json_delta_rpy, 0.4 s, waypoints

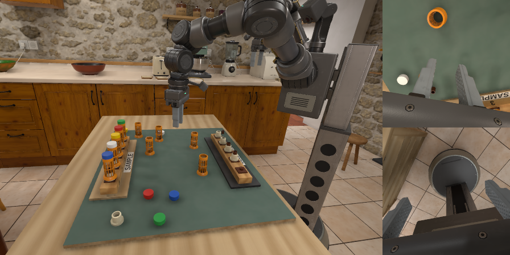R 317 15 1144, 0 0 -100, 0 -100 0, 110. L 366 636 965, 0 -1 -100, -33 94 0, 31. Base. Camera -49 1160 1222, 52 -77 -38, -82 -58 5

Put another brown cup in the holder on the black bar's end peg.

{"right": {"position": {"x": 0.3, "y": -0.2, "z": -0.3}, "rotation": {"roll": 0.0, "pitch": 0.1, "yaw": 0.0}}, "left": {"position": {"x": 107.9, "y": 31.6, "z": -31.5}, "rotation": {"roll": 0.3, "pitch": -0.4, "yaw": 14.4}}}
